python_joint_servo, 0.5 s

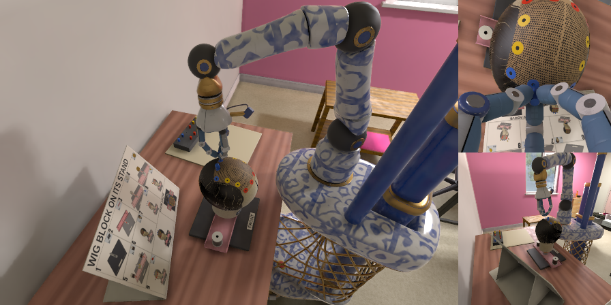R joints -53 13 -14 96 13 78 -60, 335 297 323, -18 6 -98, -10 99 8, 4, tips 0 -10 145, 8 6 146, -9 5 146. Torso joints 517. Base. Camera 51 697 823, 37 -59 -71, -84 -55 2
arm.servo_j([-0.925, 0.228, -0.242, 1.670, 0.220, 1.363, -1.046])
arm.gripper.move(0.004)
arm.move_thumb(0.000, -0.010, 0.145)
arm.move_index(0.008, 0.006, 0.146)
arm.move_middle(-0.009, 0.005, 0.146)
torso.move(0.517)
base.move(0.000, 0.000, 0.000)

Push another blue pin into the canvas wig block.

arm.servo_j([-0.929, 0.237, -0.233, 1.724, 0.225, 1.302, -1.047])
arm.gripper.move(0.030)
arm.move_thumb(0.000, 0.015, 0.128)
arm.move_index(-0.023, -0.013, 0.117)
arm.move_middle(0.023, -0.015, 0.116)
